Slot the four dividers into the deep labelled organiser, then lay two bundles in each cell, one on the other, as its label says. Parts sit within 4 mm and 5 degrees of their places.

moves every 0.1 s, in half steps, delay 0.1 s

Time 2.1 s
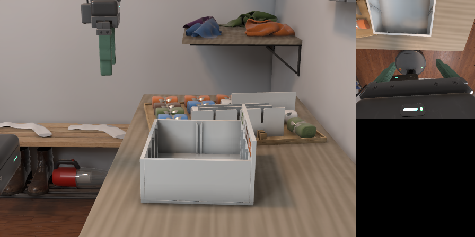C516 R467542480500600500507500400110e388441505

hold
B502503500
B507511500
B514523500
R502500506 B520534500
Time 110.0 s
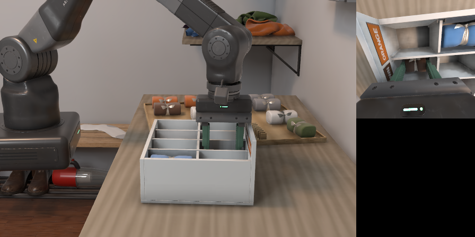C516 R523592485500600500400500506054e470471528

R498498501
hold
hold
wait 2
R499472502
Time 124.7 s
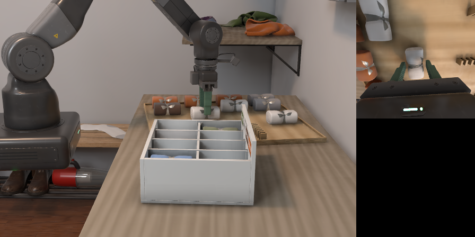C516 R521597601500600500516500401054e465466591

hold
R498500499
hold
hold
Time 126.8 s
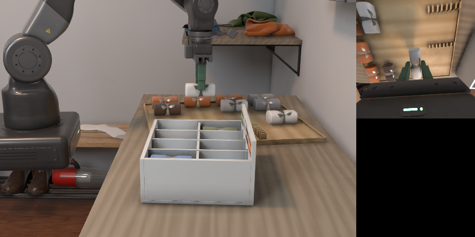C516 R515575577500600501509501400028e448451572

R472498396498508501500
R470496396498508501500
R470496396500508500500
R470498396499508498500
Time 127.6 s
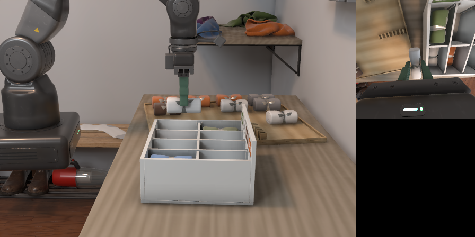C516 R503574531500600501497501400028e443449554

R484498440498504501500
R489500464
R495498483
R498498492
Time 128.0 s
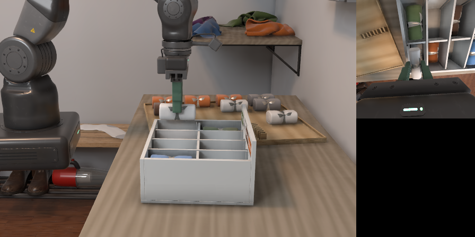C516 R500574519500600500495500400028e443449550

hold
R498500501500502500500
hold
hold
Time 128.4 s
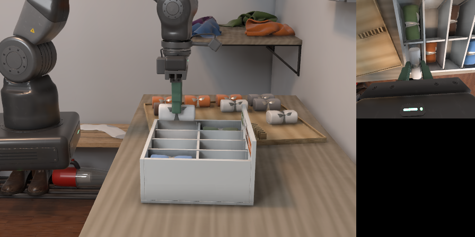C516 R500574518500600500494500400028e443449550

hold
hold
R499500504
hold
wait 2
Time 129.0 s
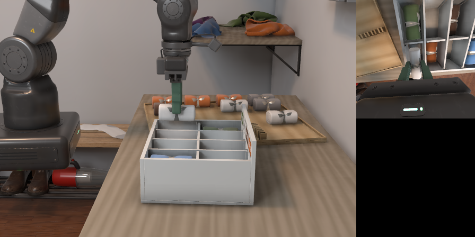C516 R500574519500600500494500400028e443449550

R498514501
R500530500
R500540500
R500538500
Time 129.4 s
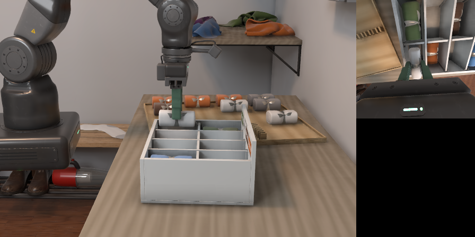C516 R500580519500600500494500400028e448451549

R498530501
R498520501500498500510
R498510501500498500508
hold
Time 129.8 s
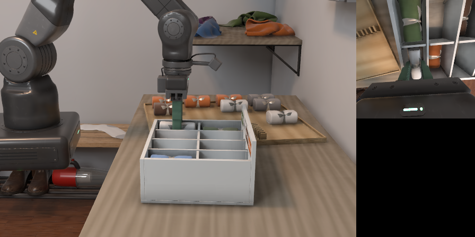C516 R500585519500600500495500400028e452453548

hold
R498500501
hold
hold
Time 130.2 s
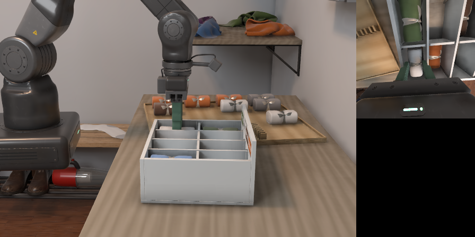C516 R500585519500600500495500400036e452453548

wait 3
R499472502
R497446509500500500518
R495444539
R492460571
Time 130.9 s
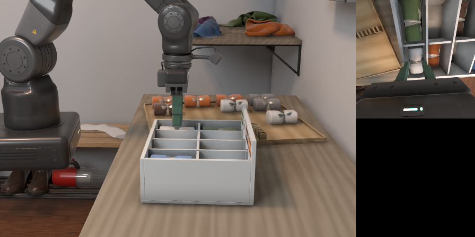C516 R500578520500600500494500400036e445450551

R491484593500498500500
R491504601
R490512605500498500500
R490514605
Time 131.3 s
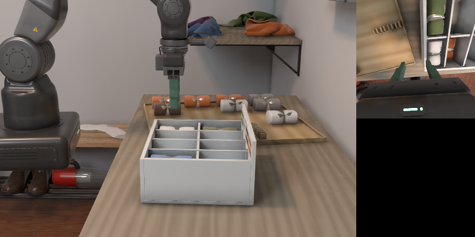C516 R498576541500600500496500400054e440447560

R490514605502496499500
R490514605
R490514605502498499500
R490516605502498499500
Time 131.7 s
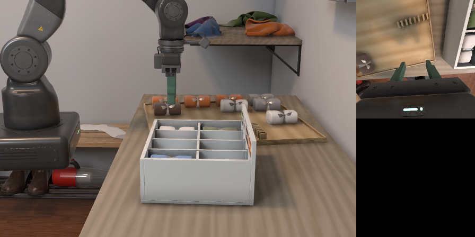C516 R496579564500600499498499400054e439447570

R490516605502498499500
R492514605502498499500
R492514605502496499500
R490514605
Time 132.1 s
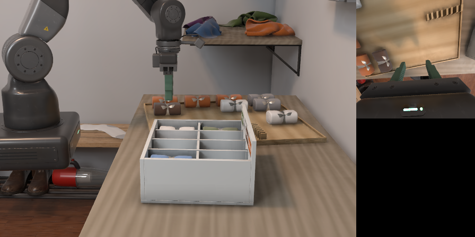C516 R494582587500600499499499400054e440449580

R490514605
R493514607502498499500
R492516605501496502500
R492514603
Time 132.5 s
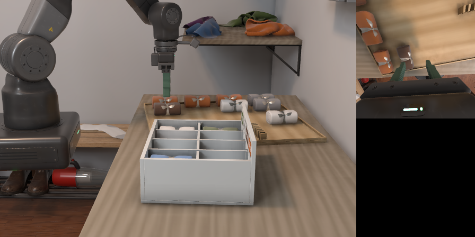C516 R492585611500600499501499400054e441453592

R492514597502498499500
R492512584
R495508560502498499500
R498504536
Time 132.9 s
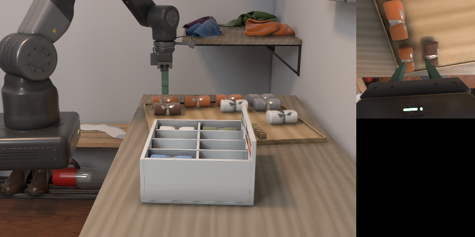C516 R490588631500600499503499400054e441457602

R498502515
R497500505
hold
hold
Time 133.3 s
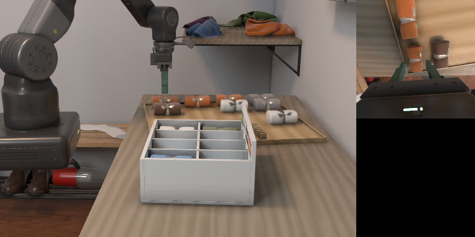C516 R490589634500600500503500400054e441458604

hold
R499498498
hold
R501498496
hold
R499498496
hold
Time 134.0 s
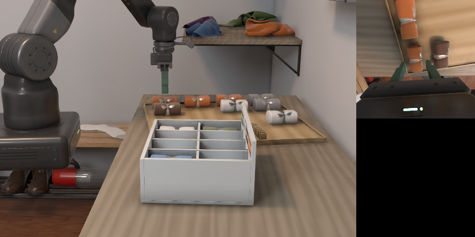C516 R490589634500600500503500400054e441457604

hold
R499520498500498500500
R499538498500496500500
R499540498
R498530499
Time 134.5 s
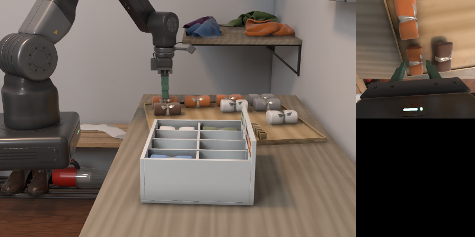C516 R490595634500600499505499400054e444461607

R498516499
hold
hold
R499498498500500500461
hold
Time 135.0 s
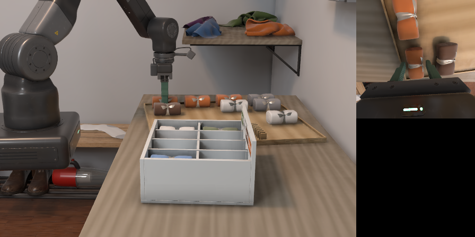C516 R490598634500600499505499400054e445462608

R499500498
hold
hold
hold
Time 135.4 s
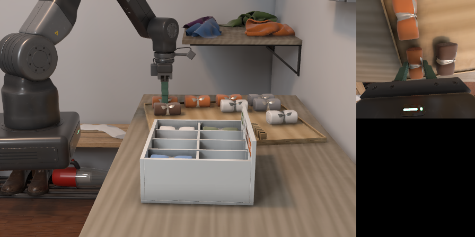C516 R490598634500600499505499400036e445462608

hold
hold
hold
hold
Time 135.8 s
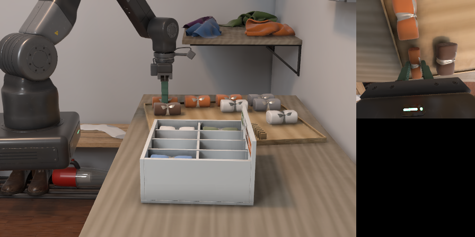C516 R490598634500600499505499400029e445462608

hold
R499472498
R499442498
R498416494
R499406484
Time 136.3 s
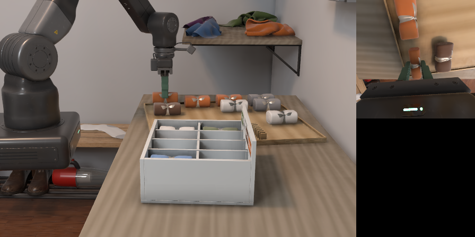C516 R490589634500600500505500400028e440456602

R502426451
R504458417500502500500
R505482398
R505492392500502500500
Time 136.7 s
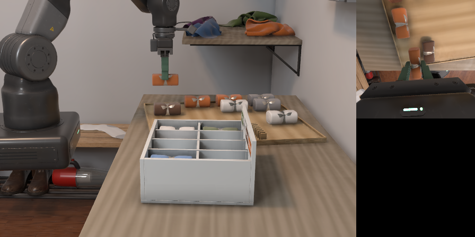C516 R491576621500600500504500400028e434450589

R506496389500504500500
R507498391
R505500392498502501500
R505500392498502499500
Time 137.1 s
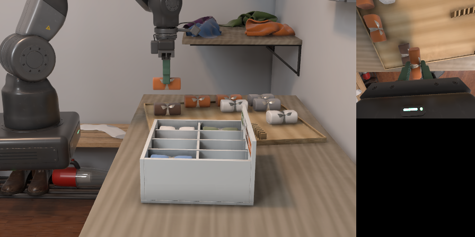C516 R492575598500600501502501400028e434447578

R507498391498504499500
R507498391
R507498391498502501500
R507498391498502501500
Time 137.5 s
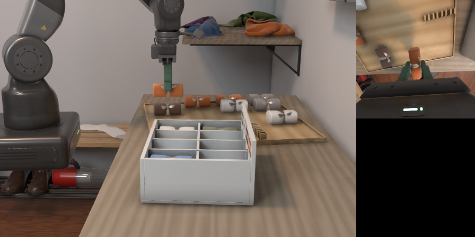C516 R494575574500600501500501400028e434446569

R507498391
R507500391498504499500
R507500391
R507498391
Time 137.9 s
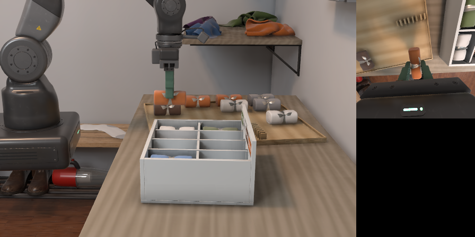C516 R495575550500600500498500400028e436446561

R507498391498502501500
R507498393498504501500
R507500393
R507500393500502500500
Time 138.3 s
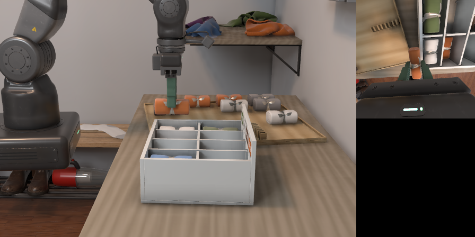C516 R497574527500600500496500400028e441448552

R505498400500502500500
R505498413498502499500
R504500438
R503500461498502501500
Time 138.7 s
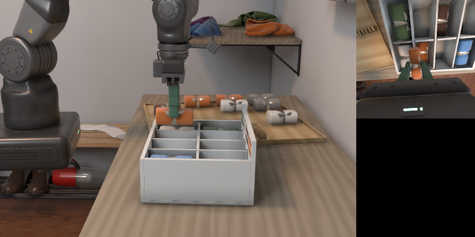C516 R498574506500600501495501400028e445451543

R500498481
R500498494
hold
hold
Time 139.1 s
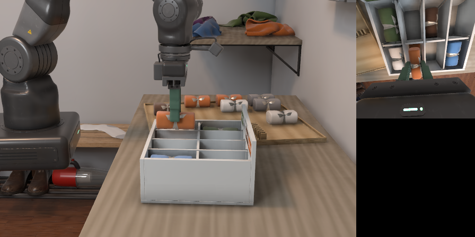C516 R499574502500600500494500400028e445451542

hold
hold
R497498503
R497500505
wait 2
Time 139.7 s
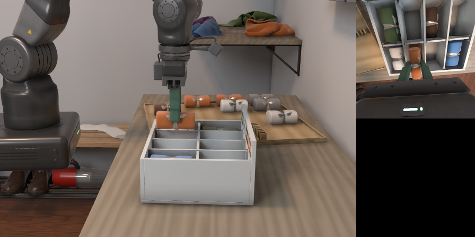C516 R499574503500600500494500400028e445451542

R498498501
hold
R498506501
R498522501
R498536501
R498540501
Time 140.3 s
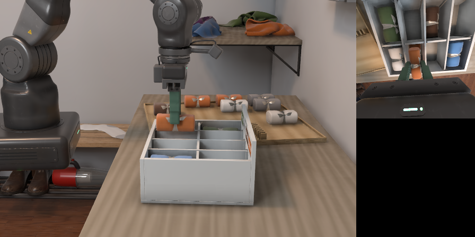C516 R499578503500600500494500400028e448453541

R499536502
R499526502
R498514501500500500510
R498506501500500500508
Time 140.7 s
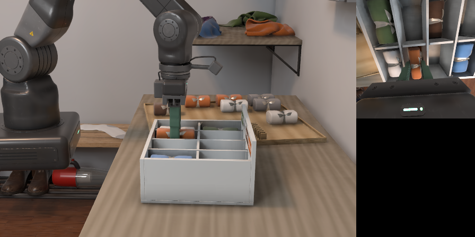C516 R499585503500600500494500400028e452455539

hold
hold
hold
hold
hold
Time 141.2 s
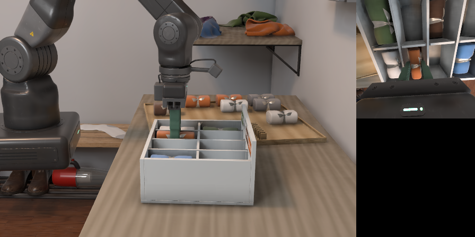C516 R499585503500600500494500400028e453455539

hold
hold
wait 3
R499472502
R498448507500500500518
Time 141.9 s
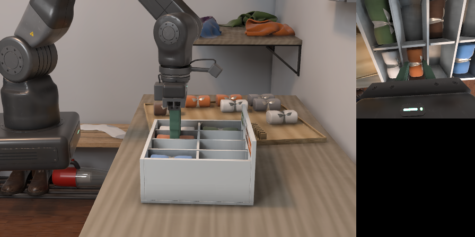C516 R499585503500600500494500400036e451454540

R496444535499498498500
R493458567
R494482590500496500500
R495504600500494500500
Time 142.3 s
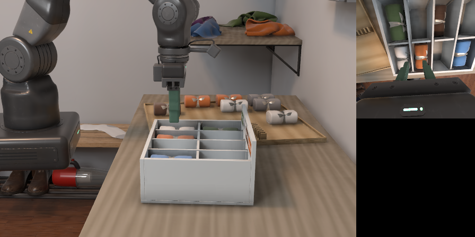C516 R498575513500600500495500400050e443449548

R494512602500494500500
R492514603500496500500
R492514603502496501500
R494514602502494499500
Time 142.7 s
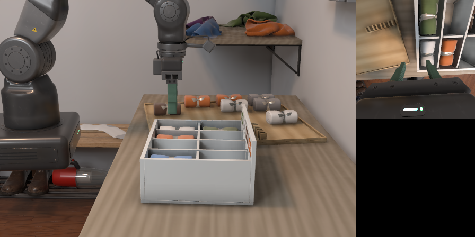C516 R497577535500600499499499400054e441448558

R494514602502494499500
R494514602502496499500
R493514600502496499500
R494516602502496499500
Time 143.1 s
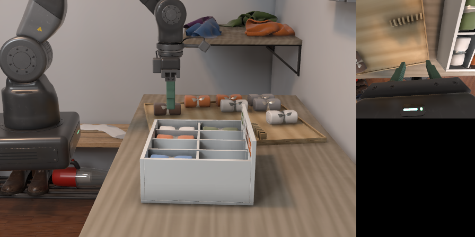C516 R495581557500600499503499400054e440448567

R494516602500496500500
R494514602500494500500
R494514602502494501500
R495514602502496501500
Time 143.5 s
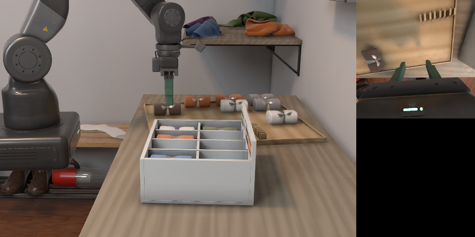C516 R494584580500600499507499400054e441449578

R495514602502496499500
R495514600502494499500
R494514592
R495512579502496499500
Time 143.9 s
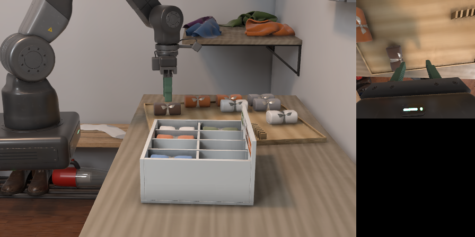C516 R493587602500600499510499401054e442452589

R497508557
R498504534
R498502515
R500500506
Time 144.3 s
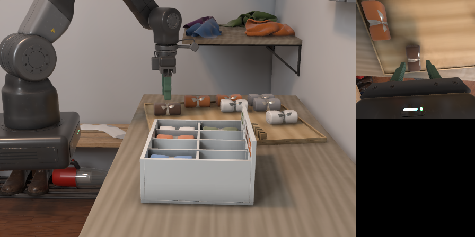C516 R492589613500600499511499401054e443454594

hold
hold
hold
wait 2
R498498494
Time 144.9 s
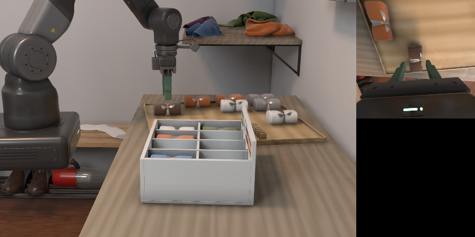C516 R492589614500600500511500401054e443454594

hold
hold
hold
R499520498
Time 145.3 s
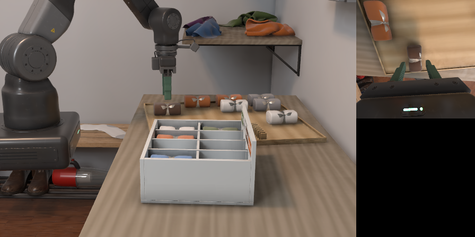C516 R492589613500600500511500401054e443454593

R499540498
R499540498
R499530498500500500461
R499518498
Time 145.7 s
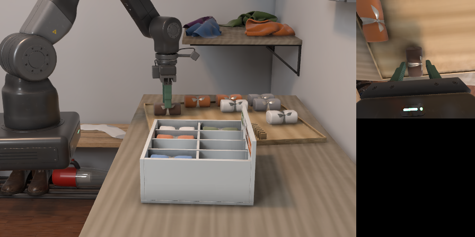C516 R492597613500600500511500401054e448458598

hold
hold
hold
hold
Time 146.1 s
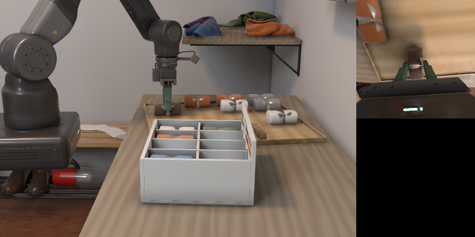C516 R492598613500600500511500401037e449459598

hold
hold
hold
hold
